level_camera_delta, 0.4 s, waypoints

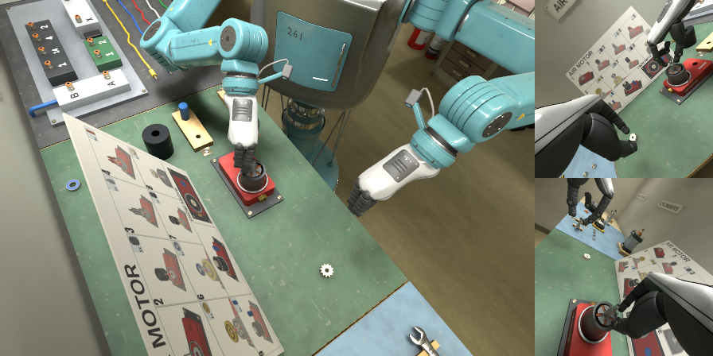R -5 519 370, 0 99 -12, -3 -12 -99, 5, tips 15 32 125, 15 62 125, 7 43 70. L 203 478 262, 0 100 -1, 85 0 53, 7, tips 15 -31 125, 15 -62 126, 6 -44 74. Base. Camera 621, 6 84 54, 100 -8 0

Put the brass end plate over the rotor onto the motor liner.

R500475500500500500501t500500500i500499500m500500504 L500500500500500500501t500500500i500501500m500500499 B500500500
